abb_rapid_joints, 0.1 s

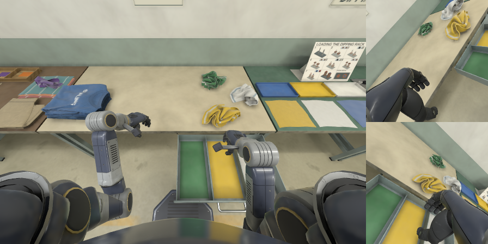R joints -7 -11 6 139 -3 -91 6, 341 -202 962, 0 0 -100, 100 -9 0, 47, tips 15 16 124, 20 78 126, 4 77 126, -12 78 121, -28 81 110. L joints 27 12 -17 118 23 -97 -24, 431 199 963, 0 0 -100, -91 42 0, 52, tips 15 -13 125, 21 -81 125, 4 -80 125, -13 -81 122, -28 -82 109. Torso joints 638. Base. Head 0 54. Camera 104 0 1489, 58 0 -81, 0 -100 0
T_ROB_R: MoveAbsJ [-7.4,-11.3,5.5,139.4,-3.4,-91.3,6.1], vmax, fine, tool0;
T_ROB_R: g_MoveTo 46.6;
T_ROB_R: Set_thumb [15.1,16.0,124.1];
T_ROB_R: Set_index [20.5,77.8,125.6];
T_ROB_R: Set_middle [3.6,77.4,125.5];
T_ROB_R: Set_ring [-12.1,78.0,121.2];
T_ROB_R: Set_little [-28.0,80.6,109.6];
T_ROB_L: MoveAbsJ [26.8,12.5,-17.2,118.3,23.5,-97.2,-24.0], vmax, fine, tool0;
T_ROB_L: g_MoveTo 52.3;
T_ROB_L: Set_thumb [15.0,-13.0,124.6];
T_ROB_L: Set_index [20.8,-80.6,125.4];
T_ROB_L: Set_middle [3.9,-80.1,125.1];
T_ROB_L: Set_ring [-12.6,-80.5,121.5];
T_ROB_L: Set_little [-27.5,-82.4,109.2];
Set_torso [638.3];
Set_base [0.0,0.0,0.0];
Set_head [0.0,54.4];

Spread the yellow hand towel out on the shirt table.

T_ROB_R: MoveAbsJ [-7.5,-10.8,5.4,139.1,-3.7,-91.5,6.3], vmax, fine, tool0;
T_ROB_R: g_MoveTo 46.8;
T_ROB_R: Set_thumb [15.2,15.9,124.8];
T_ROB_R: Set_index [20.3,77.4,124.8];
T_ROB_R: Set_middle [3.6,77.5,125.6];
T_ROB_R: Set_little [-28.0,80.7,109.5];
T_ROB_L: MoveAbsJ [26.8,12.7,-17.2,117.8,23.6,-97.1,-24.1], vmax, fine, tool0;
T_ROB_L: g_MoveTo 51.9;
T_ROB_L: Set_thumb [15.1,-12.6,124.7];
T_ROB_L: Set_index [20.8,-80.8,125.4];
T_ROB_L: Set_middle [3.9,-79.4,125.7];
T_ROB_L: Set_ring [-12.5,-80.3,121.3];
T_ROB_L: Set_little [-27.9,-82.3,109.6];
Set_base [7.8,8.7,-1.5];
Set_head [0.1,54.4];
